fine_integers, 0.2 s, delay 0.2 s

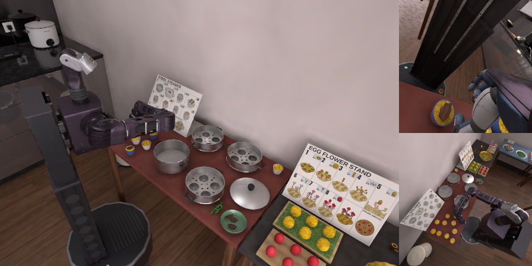R 258 121 119, 0 -1 -100, -100 10 0, 30, tips 12 10 91, 13 68 91, 5 37 62, -8 34 55, -18 33 50. Base. Camera -71 -1013 1044, 47 64 -61, 83 -56 4
25810,12058,11947,21100,-23252,115,2981,1244,1009,9079,1293,6836,9126,523,3665,6247,-794,3383,5529,-1803,3278,4981,0,0,0

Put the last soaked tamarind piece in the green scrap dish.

25635,12675,11694,21479,-22917,111,2988,1241,976,9095,1295,6840,9121,524,3666,6258,-794,3386,5535,-1783,3326,4945,0,-1,1
